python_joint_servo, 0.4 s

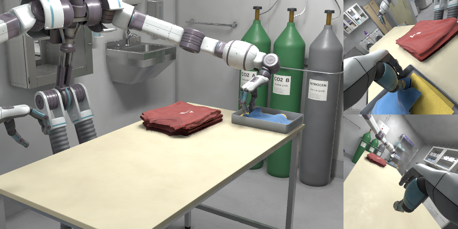R joints 45 77 -42 67 153 -79 -103, 577 -609 183, 18 46 -87, 30 81 50, 60, tips 21 18 153, 30 98 155, 6 98 155. L joints 77 41 -56 34 106 -97 -112, 754 493 83, -1 -9 -100, 17 98 -9, 17, tips 21 -40 153, 30 -77 154, 6 -78 154. Torso joints 529. Base. Camera 2035 -1505 764, -64 71 -29, 74 67 0
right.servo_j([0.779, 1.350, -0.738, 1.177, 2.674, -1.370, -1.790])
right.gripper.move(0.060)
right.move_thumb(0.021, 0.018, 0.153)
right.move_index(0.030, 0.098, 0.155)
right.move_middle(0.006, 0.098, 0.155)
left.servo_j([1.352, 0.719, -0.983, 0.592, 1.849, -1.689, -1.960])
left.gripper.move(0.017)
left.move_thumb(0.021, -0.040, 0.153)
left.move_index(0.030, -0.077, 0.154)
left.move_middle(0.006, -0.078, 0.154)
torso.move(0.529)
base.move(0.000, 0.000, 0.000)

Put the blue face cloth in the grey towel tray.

right.move_middle(0.006, 0.098, 0.154)
left.servo_j([1.352, 0.716, -0.983, 0.585, 1.847, -1.688, -1.964])
left.gripper.move(0.015)
left.move_thumb(0.022, -0.042, 0.152)
left.move_index(0.030, -0.075, 0.154)
left.move_middle(0.006, -0.077, 0.154)
